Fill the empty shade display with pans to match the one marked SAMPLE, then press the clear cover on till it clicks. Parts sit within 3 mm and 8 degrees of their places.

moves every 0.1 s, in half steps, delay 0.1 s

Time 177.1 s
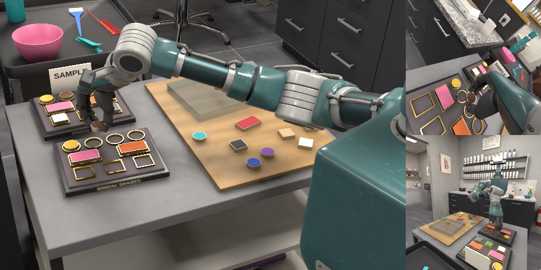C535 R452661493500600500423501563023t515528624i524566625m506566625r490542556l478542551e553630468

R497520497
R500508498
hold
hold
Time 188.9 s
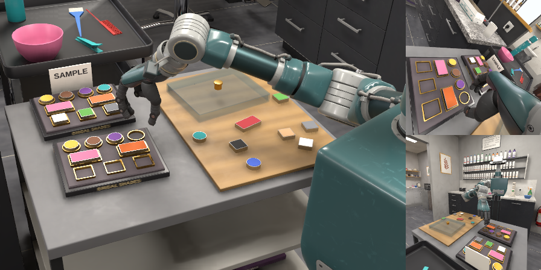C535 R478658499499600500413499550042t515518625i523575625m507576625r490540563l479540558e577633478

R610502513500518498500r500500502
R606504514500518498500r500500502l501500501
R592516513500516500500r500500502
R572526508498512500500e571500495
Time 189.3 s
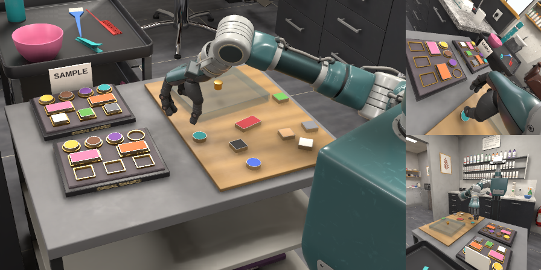C535 R502659503499600501421499561042t515518625i523575625m507576625r490540565l479539560e601635479

R541532502
R516530500
R500520498500500498500
hold
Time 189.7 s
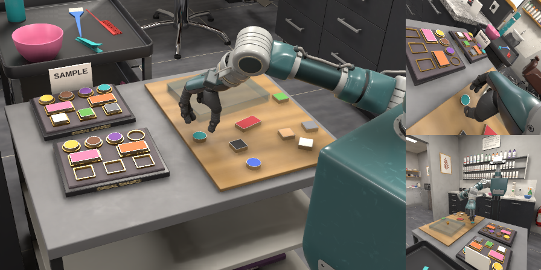C535 R508665504500600500422500563042t515518625i523575625m507576625r490540566l479539560e607635478

hold
hold
hold
R499510496
R499522496
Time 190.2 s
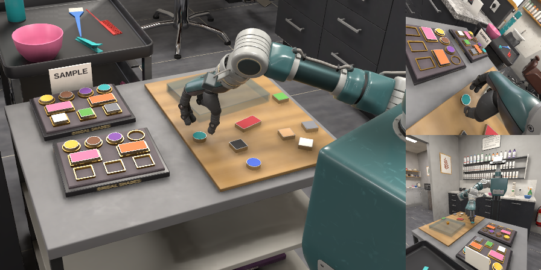C535 R508665504500600500423500563042t515518625i523575625m507576625r490540566l479539560e607636478

R499532496
R500530498
R500526498
R500516498
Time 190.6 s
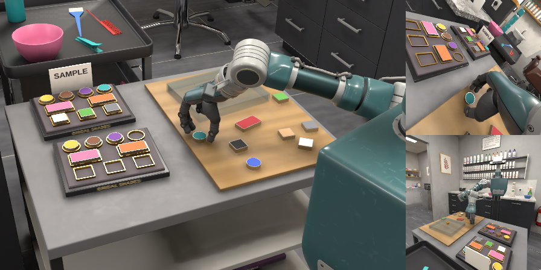C535 R508672503500600500423501563042t515518625i523575625m507576625r490540566l479539560e608638477

R499508498
hold
R501504496
hold
R501504496500500500500i501501500
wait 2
R501500496t500503499i500498500m500498500
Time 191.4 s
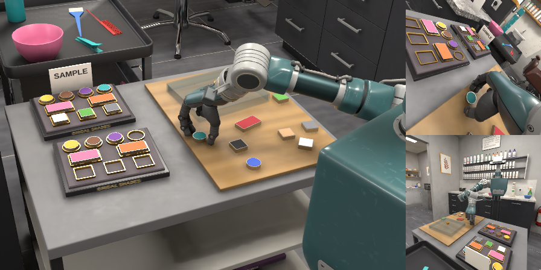C535 R507672504500600500423500563042t515518625i524575625m506575625r490540566l479539560e608639476

R500496498t500509500i499492500m500492500
R500494498t500512500i499488500m500488500
Rt500511500i500489500m500489500
Rt500503499i500498499m500498499l500500499
Rt501508498i499498499m500499499r500501498l500500498
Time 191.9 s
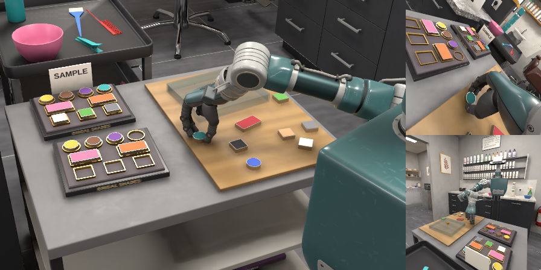C535 R508672504500600500423500563025t515526625i524566626m507566626r490540566l479539560e608638476

Rt501514495i499496498m499497497r500500497l500500497
R499496498t501513497m499495498
R499482496t501512497i499492498m500493498r500500497l501501497
R497466497m500493498r500500497
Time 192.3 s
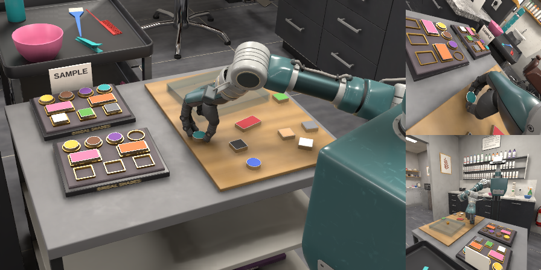C535 R507671504500600500423500563023t515529624i524567625m506567625r490540563l479539557e608638477

R484444496l501501498
R464434495r500500497l500500498
R432444493
R405466490r500501497l500500498
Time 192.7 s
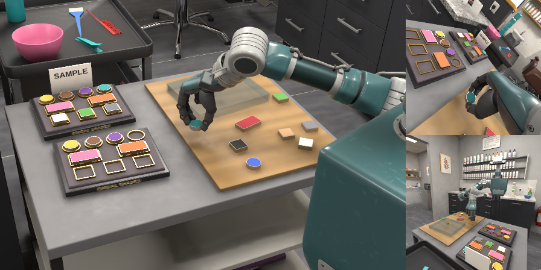C535 R505662503500600500423500563023t515528624i523566625m506566625r490540561l479540555e603636478

R392486487
R392498487r500501498l500501498
R404510490e410492488
R422520491e429494486
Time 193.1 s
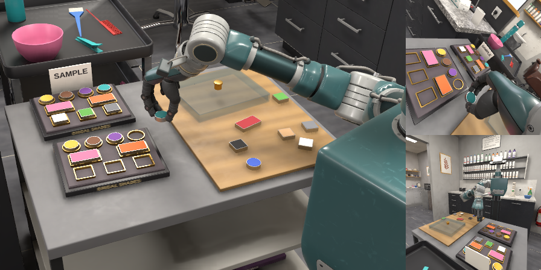C535 R482658501501600499422501563023t515528624i523566625m506566625r490541557l478541552e578634477

R454526495r500501499l500501499
R481526495
R497518497
R499508498r499501499
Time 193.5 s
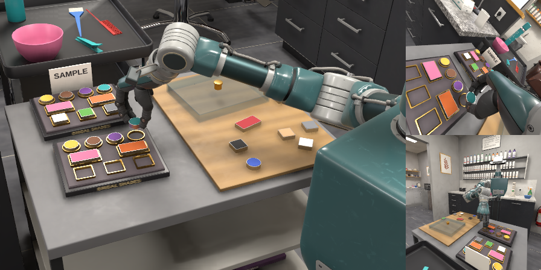C535 R474663501500600500423501563023t515528624i523566625m506566625r490542556l478542551e573635476

hold
hold
hold
R501506496
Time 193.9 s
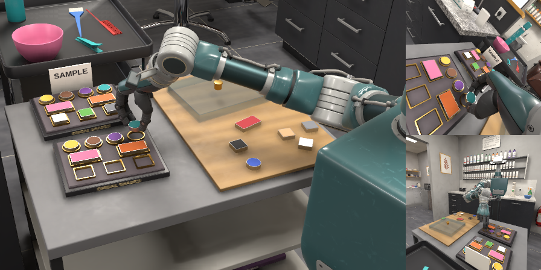C535 R473664501500600500423500563023t515528624i523566625m506566625r490543556l478542551e573635475

R501514496
R500520498
R499520498
R499516496t500512496
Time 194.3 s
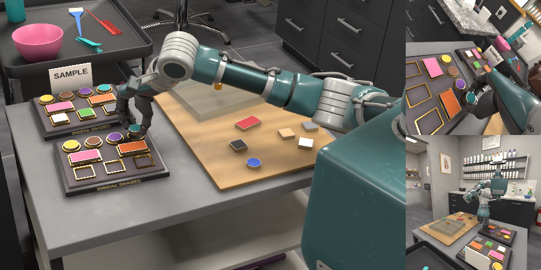C535 R473667501500600500423500563023t515528624i523566625m506566625r490543556l478542551e574636475

R499510496
R500504498
hold
hold
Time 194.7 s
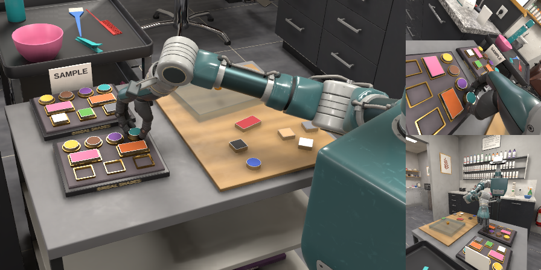C535 R473669501500600500423500563023t515528623i523566625m506565624r490543556l478542551e574637475

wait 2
Rt500507499i500497500m500498500
R500500498t500501500i500501500m500500501
Rt500499500m500501500
Rt500499500i500502500m500502500
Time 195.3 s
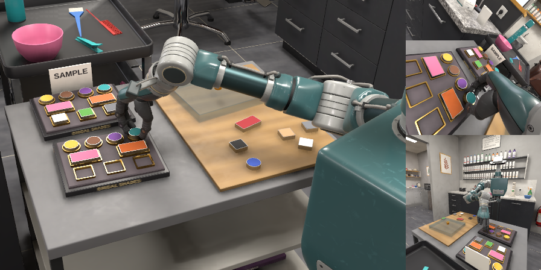C535 R473669501500600500423500563025t515526624i524567625m506566625r490543556l478542551e574637475

Rt500498500i500502500m500503500
R500496498t500498500i500503500m500504500
R501482496t500493500i500506500m500509501r500500503l501498502
R507464498500502500500t500494500i500506500m500510501r500499504l500499503
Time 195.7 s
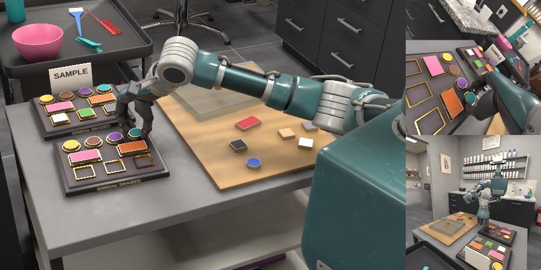C535 R473669501500600500423500563030t515524624i524569625m506569624r490543556l478542551e574637475

R530448497500510500500m500506501r500498507l501498506
R558446498500518500500m500502500l500500504
R589460498500528500500i500501500m500499500r500500504l500499502
R608480498500534500500r500500502l500500502
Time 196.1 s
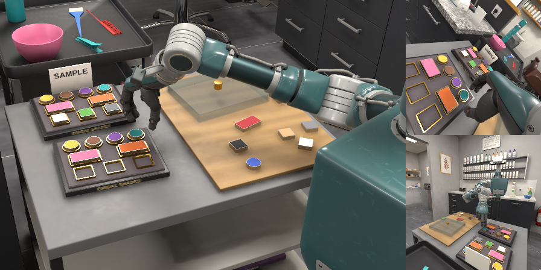C535 R479660501500600500427500568042t515519624i524575625m506576625r490541562l478540556e577635477

R616494498500538498500r500500502e586506510
R614498498500540498500r500500502
R608500496500542498500r500500502l501500501
R604500496499542498500
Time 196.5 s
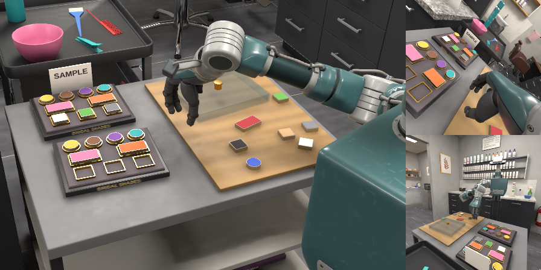C535 R503658501499600501449499586042t515518624i524575625m506575625r490541565l478540558e598637478

R602498497499542498500l500500501
R601500499500542498500l500499501
R601500499500542498500
R604500497500542498500
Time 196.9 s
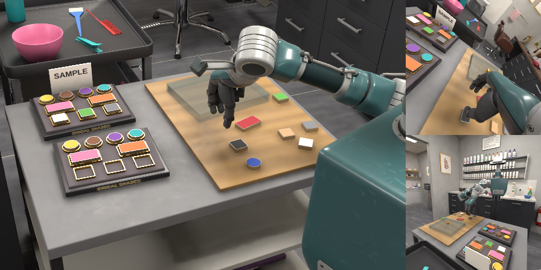C535 R521658501500600500472499596042t515518624i524575625m506575625r490541566l478540559e607637477

R606500496498542500500e575484488
R610500497498542500500e580478485
R614500498500540498500e585470482
R614504498500538498500
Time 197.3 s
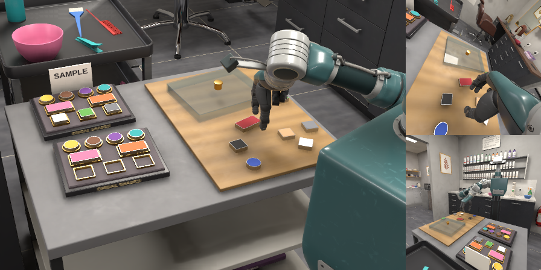C535 R545658501499600500504500600042t515518624i524575625m506575625r490541566l478539559e627633474

R604514497500532498500
R585524497499526498500
R550530496
R521530497500506500500
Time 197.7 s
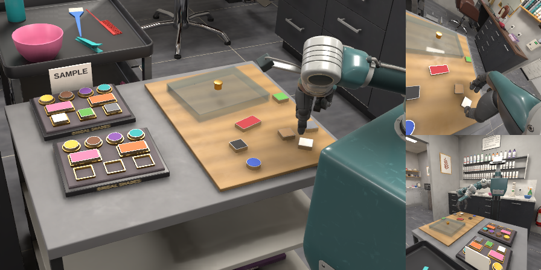C535 R563661501500600500523500597042t515518624i524575625m506575625r490541566l478539559e639628470

R502522499
hold
hold
hold
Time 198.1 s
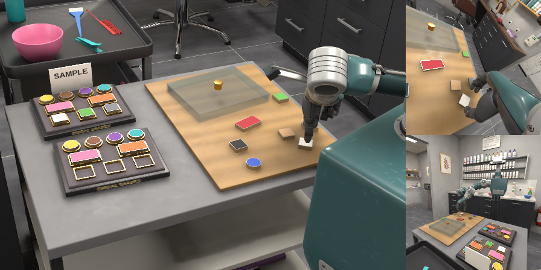C535 R566665501500600500525500597042t515518624i524575625m506575625r490541566l478539559e642627468

hold
R497510495
R493522494
R493530494
R497528497
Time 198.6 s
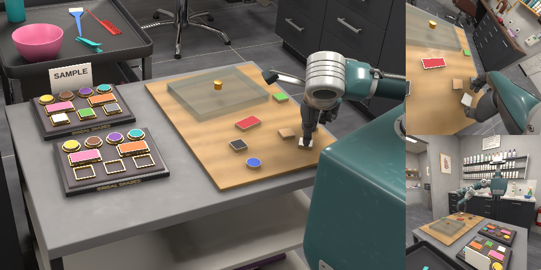C535 R565669500500600500525500597042t515518624i524575625m506575625r490541566l478539559e641629468

R499524498
R500518498
hold
R500504498
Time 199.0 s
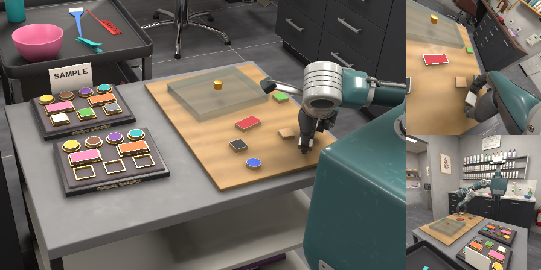C535 R565672500500600500525500597042t515518624i524575625m506575625r490541566l478539559e641630467

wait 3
R501498496t500505500i500495500m500495500
R501496496t500511500i500490500m500490500
Rt500511500i500489500m500489500
R499496498t500507500i500496500m500497500
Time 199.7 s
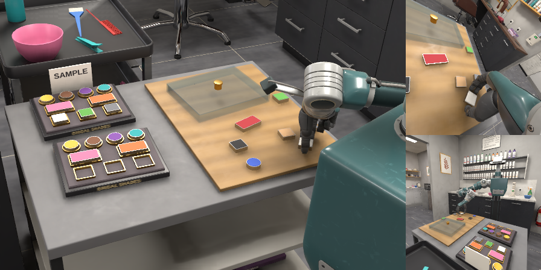C535 R565672500500600500525500597033t515522624i524571625m506570625r490541566l478539559e642630467

R499496498t501503499i500500499m500500499r500500499
Rt501509498i499498499m500498498r500500497l501501498
Rt502512497i499495499m500494498
R500496498t501511497i499494499r500500497l501501497
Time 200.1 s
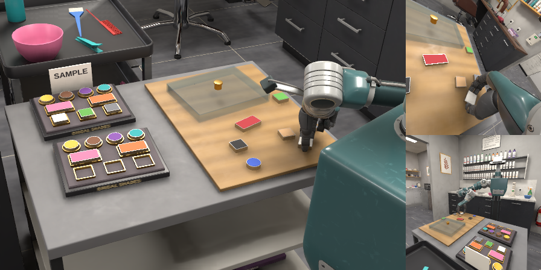C535 R565672500500600500525500597027t515526624i524568625m506568625r490541565l479539559e641630467

R500480498t501512497i499492498m500492498r500500497
R497462497i499492498l500500498
R482442491500496498500r500500497l500500498
R460434486500492498500t501513497l500500498
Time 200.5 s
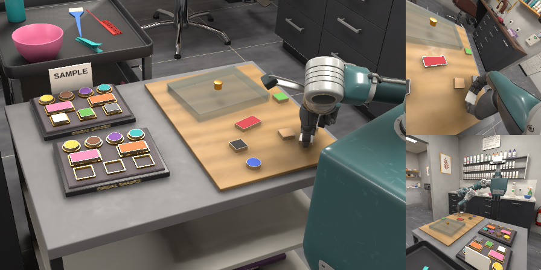C535 R565667500500600500525500597025t515527624i523567625m506567625r490541562l479540556e640629469

R429444478500490500500e426522531
R404466472500488500500r500501497l500501498e404518538
R391486466500484500500e399500540
R389494466500482500500e404486538
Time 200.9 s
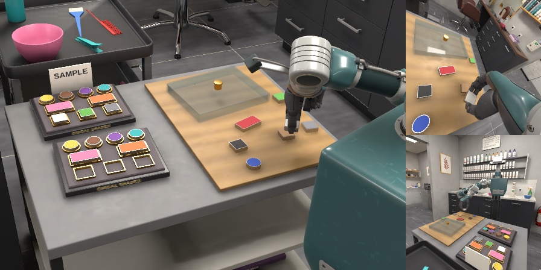C535 R550658496500600500518500598025t515526624i523567625m506567625r490541559l478541553e622632476

R390498464500482500500t500513497r500501498l500501498e405480534
R388500463500482502500e404472529
R387500465500482502500e406460528
R389498466500480502500e408458520
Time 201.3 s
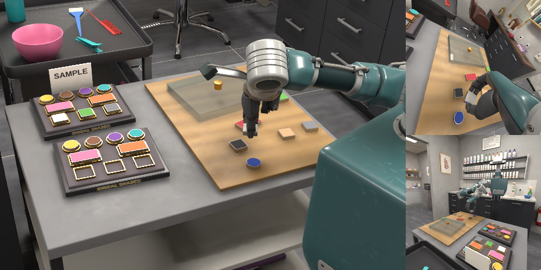C535 R530658490501600500507500600025t515526624i523567625m506567625r490542557l478542551e607629481

R389498466500480500500e407472509
R390498464500480500500e405486499
R389500466500480502500
R389498466500480502500
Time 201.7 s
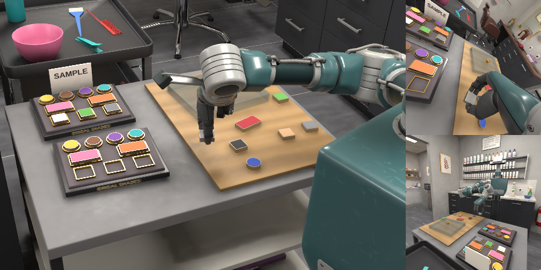C535 R505658483501600500492500600025t514526624i523567625m506567625r490542556l478542551e583623483

R389500466500480502500
R387498465502480500500
R389500466502482500500e411490469
R390498464501484502500e414484466
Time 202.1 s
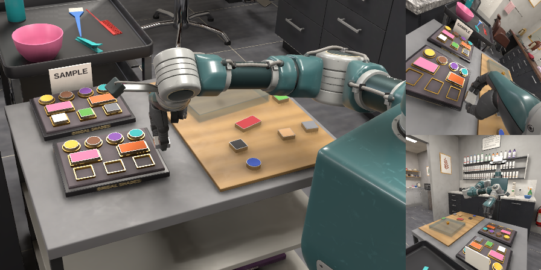C535 R485658478501600500480500598025t514526624i523567625m506567625r490542556l478542551e568623479

R389500466500484502500
R391502466500486502500
R403510469500488502500
R420520474501490502500
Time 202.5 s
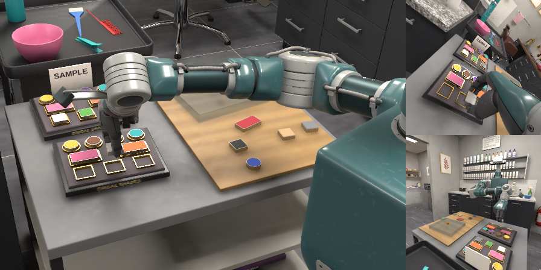C535 R460658470501600500468501595025t514526624i523567625m506567625r490542556l478542551e547620468

R451526483
R477528492
R497520497
hold
